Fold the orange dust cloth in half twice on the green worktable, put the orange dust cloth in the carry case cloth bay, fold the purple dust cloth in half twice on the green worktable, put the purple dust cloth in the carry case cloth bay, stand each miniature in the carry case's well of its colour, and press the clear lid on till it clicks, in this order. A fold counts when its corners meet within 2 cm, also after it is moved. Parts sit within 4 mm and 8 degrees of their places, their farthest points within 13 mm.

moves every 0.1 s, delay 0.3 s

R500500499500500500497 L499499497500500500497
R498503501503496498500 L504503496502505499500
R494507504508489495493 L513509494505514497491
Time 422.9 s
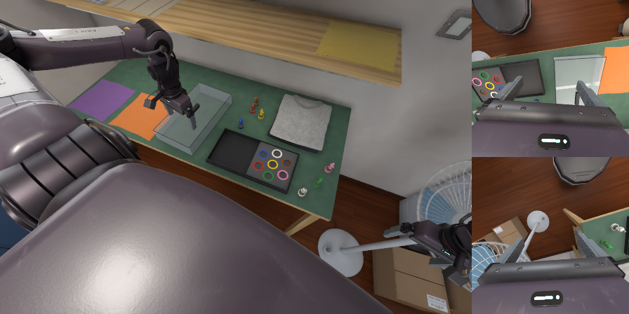C560 R621651261500600500420500560110e621552193 L448638368500600500420500560110e400544318 E537559

R490513509513482491500 L526517491508523495500
R486517515516477487489 L538525488511531494485
R484516517516476483500 L544529485513534493500
R482513517515478481496 L545529484514532492494
R482509515512482480500 L544526483514528492500
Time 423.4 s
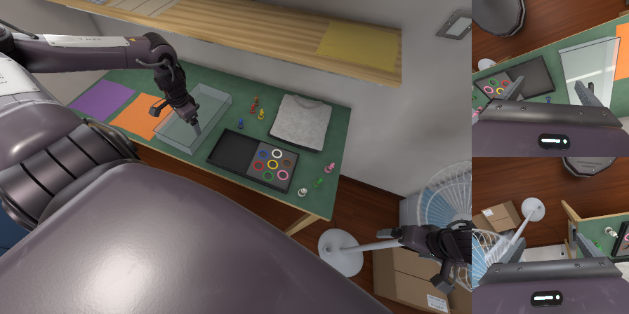C560 R618655265509599515410502543098e620554188 L457644366506600508438498579096e400544318 E537559

R482505513509486478495e500509509 L543523481514524492494
R482502510505491477500 L541520479515520493500
R484500507502495478496 L539517478515517493494
R485499504499498480500 L537514477515513494500
R485497502498500480495 L536511476514509494494
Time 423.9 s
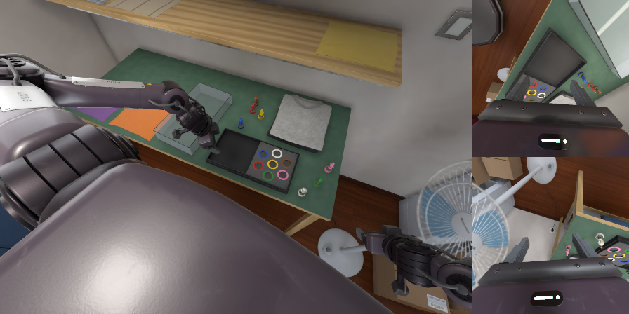C560 R607661274537583542407536512089e620560188 L483660356530592526489476597083e399562315 E537559

R483495502497502481500 L533509475512505496500
R481492502496503483496 L532506474511501498494
R479493502495503488500 L530504474509496502500
R480494501493504493495 L528502474505492506494
R483497500491505498500 L526501474499489508500
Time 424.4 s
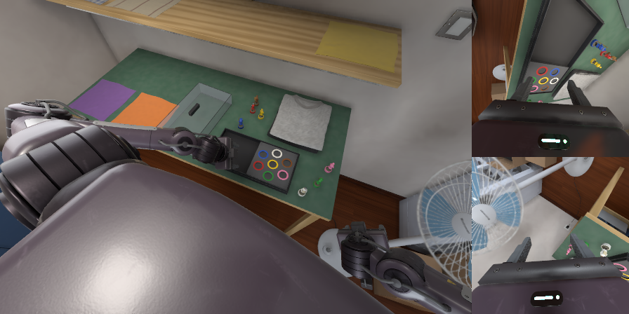C560 R598659276565566538426567509076e618573204 L503667343542581542500454589065e400582307 E537559

R485500500490505502495 L524499474494488509494
R485502501490503507500 L525498475490489507500
R485503503490502510496 L527498475487491503497
R486503504492500512500 L521500478487494499500
R486504504494498514495 L514501484489497496500
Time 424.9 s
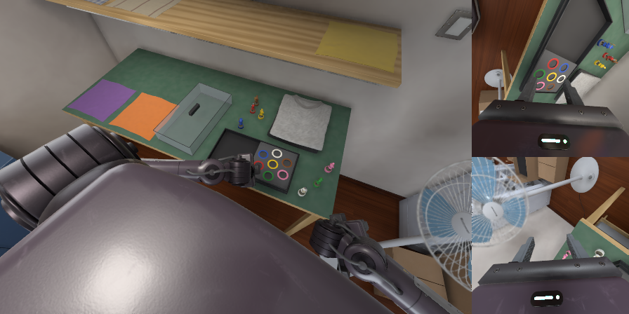C560 R589658277569569523429570504066e609592200 L516667331523586545491455589053e412602300 E537559

R486506505496497516500 L508502491493499497500
R488508506499496517495
R491511507503495516500
R492513507507494515500 L499499500500500499500
R496513504509494513500
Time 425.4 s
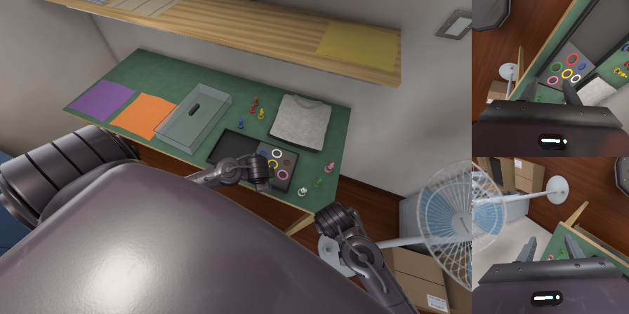C559 R581661281543589514411544493052e584614187 L525668323522593530483473595050e427619278 E537559

R499511500509496509500
R501506499507498504500
R501502500503499501497
R500500500501500500497
hold
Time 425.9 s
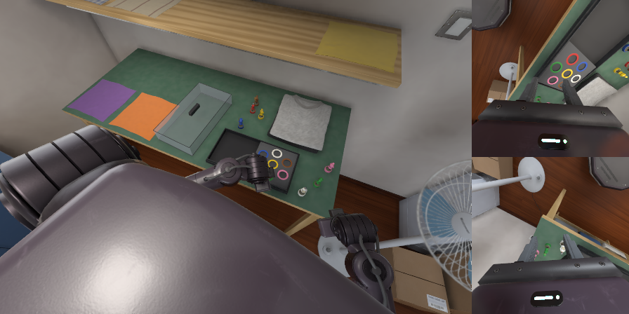C560 R579668282523593529404526490052e562620177 L525667323523593530483474595050e427619277 E537559

hold
hold
hold
hold
hold
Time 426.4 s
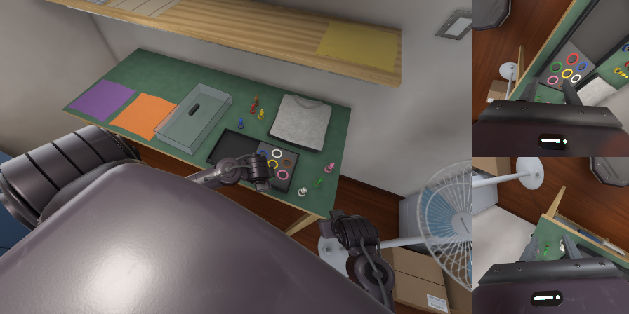C560 R579668282522593530404526490049e561619176 L525668323523593530483474595050e427619277 E537559

hold
hold
hold
R499499499 L499499498
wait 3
E490499
E465495
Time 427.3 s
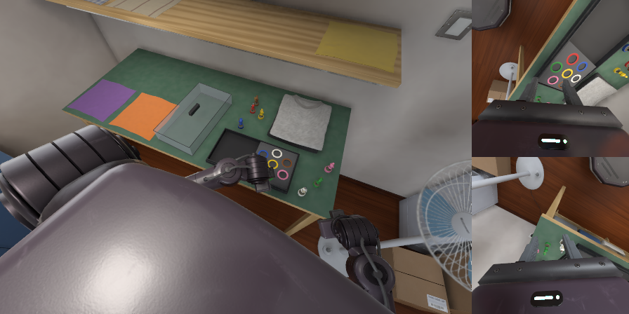C560 R579668282522593530404526490049e561619176 L525667323523593530483474595050e427619277 E537559

E432491
E403487
E389485
R500499499 E395485
E420489
hold
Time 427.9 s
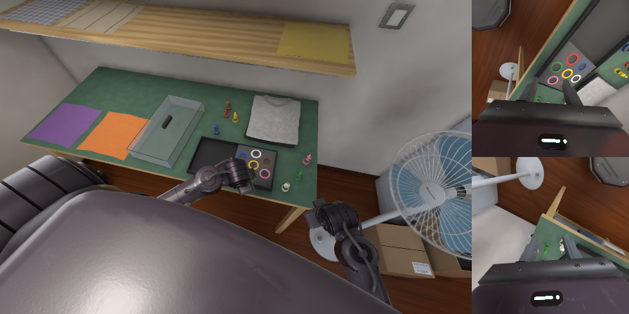C558 R565668299515593535409526468049e572620191 L503668326515593534461474588050e418620259 E523558

hold
hold
hold
hold
hold
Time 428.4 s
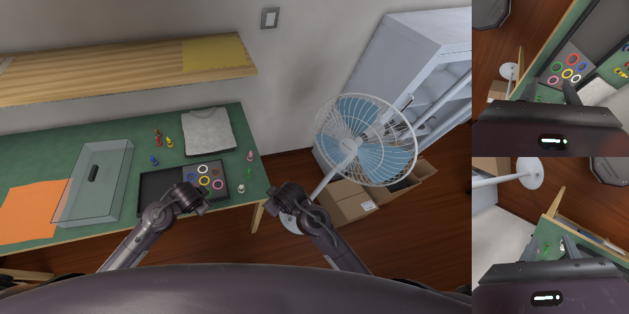C555 R533669319500593538429526435049e582621222 L466669319501593538430474566050e414621224 E500554

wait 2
B502504503
B505510508
B508517513
B510522517
B512528521
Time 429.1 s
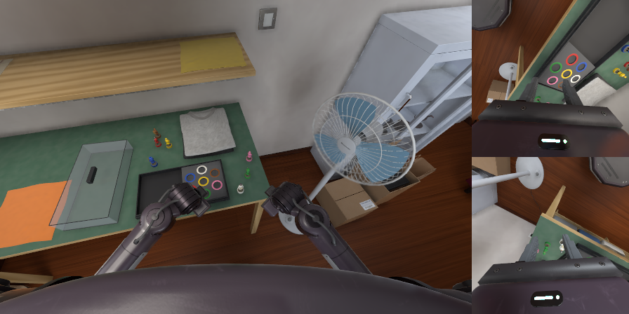C554 R532669320499593538429526435049e580621224 L465669319500593538430473566050e413621225 E500554

B514533525
B517538529
B518543533
B520547537
B522551539
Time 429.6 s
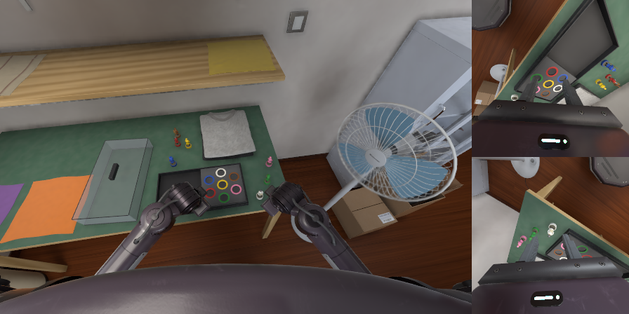C555 R532669320499593538429526435049e581621223 L465669319500593538430473566050e414621224 E500554

B523555542
B524558544
B525560547
B526562548
B526565549
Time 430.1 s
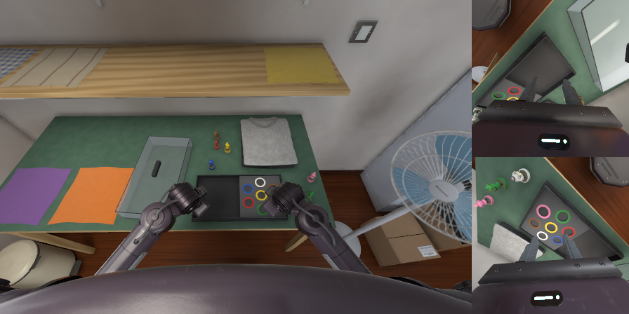C555 R532669319499593537429526434049e584621220 L465669319500593537430474566050e417621224 E500554

B527566550
B527566550
B528566551
B527566550
B526564549
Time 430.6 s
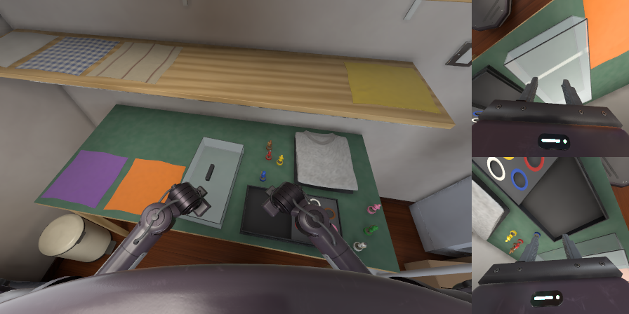C555 R533669319500593538429526434049e582621222 L465669319500593538430474566050e414620223 E500554

B526563548
B526561547
B524558544
B523554542
B521551539
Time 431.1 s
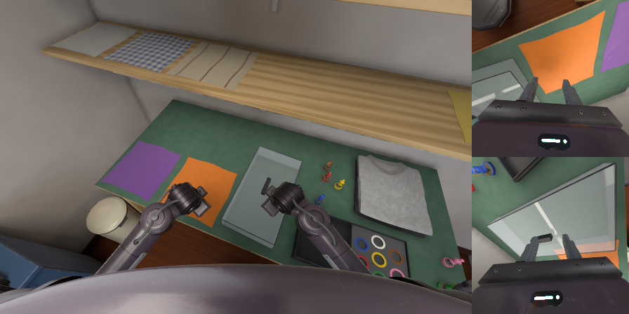C555 R533669319500593538429526435049e582621222 L465669319501593538429474566050e414620223 E500554

R502499498500500500500 B520547537
B518542533
B517538529
B515533525
R501500499 B512527521
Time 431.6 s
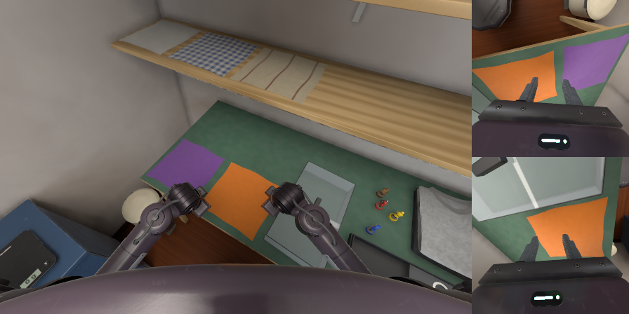C555 R533669319500593537429526434049e585621220 L465669319501593538429474566050e417620223 E500554

B509522517
B507516513
B505510508
B502505504
hold
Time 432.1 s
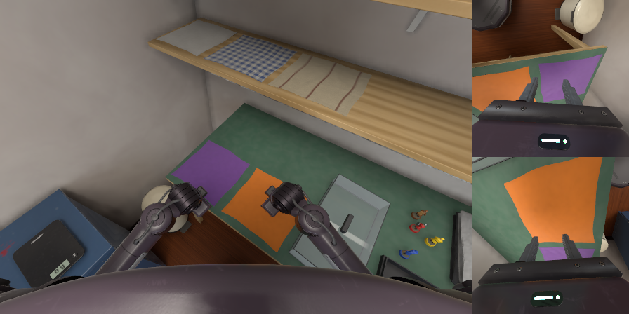C555 R533669319500593537429526434049e584621221 L466669318501593537429474566050e416620223 E500554

hold
hold
hold
hold
R502503503499494498500 L506503497499500500500
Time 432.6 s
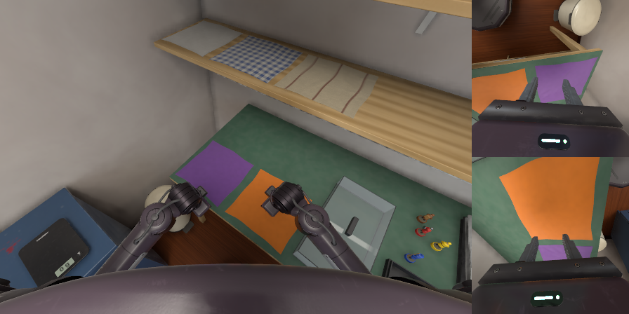C555 R532669319500593537429526434049e582621223 L465669319500593538430474566050e414621224 E500554

R506506507498488495500 L513506495498499500500
R509509511497483494500 L519509493497498500500
R511511515496479493500 L524511492496498499500
R510512515496478492500 L526512492496499499500
R511511515496478492500 L526512492496499499500
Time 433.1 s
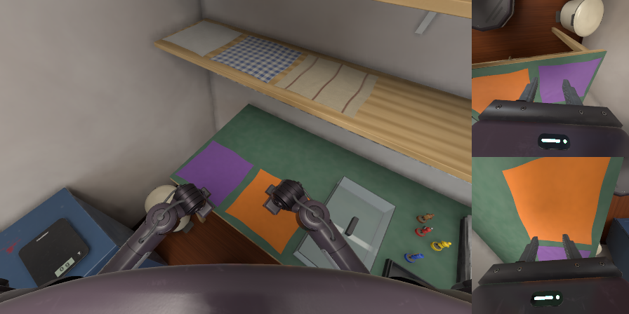C555 R535672323500594535442528423049e577623224 L470672317500594535429476566050e414621228 E500554

R511511515496477493500 L526512491496498499500
R510512515496477493500 L526511491496498499500
R511512515496477493500 L526511491496498500500
R512511515496477494500 L526512491496498500500
R511511515496476495500 L525512492496499499500
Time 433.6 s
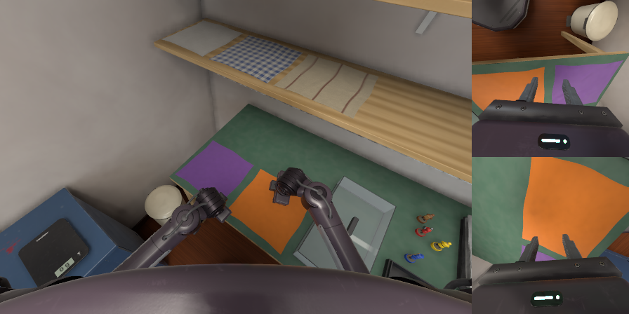C555 R541679331500596527485526405049e571625234 L485679313500596527426482565050e420624234 E500554

R510511515496476495500 L526512491495499499500
R510511515496477495500 L526511491495498500500
R511512515496477495500 L525511491496498500500
R511512515496477496500 L525512492496498499500
R510511515496476497500 L525512492496498499500
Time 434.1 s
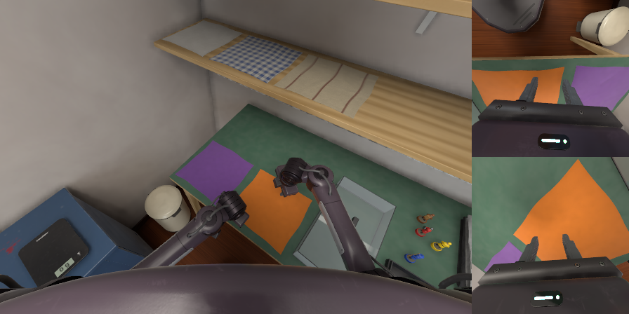C555 R546685339500598519527519406049e571624246 L498685309500598519424487564050e428625238 E500554

R510510515497476497500 L525511491496498499500
R510510514497478497500 L524510492496498499500
R508508511497482498500 L520509493497499500500
R506505509498486498500 L514507494498500500500
R502502504499492499500 L506503496
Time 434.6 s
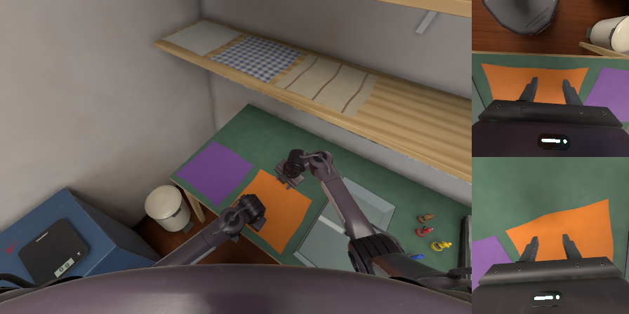C555 R552692348500599512567509427049e576618262 L512692305500599511421493561050e439627242 E500554

hold
hold
hold
R500499500
hold
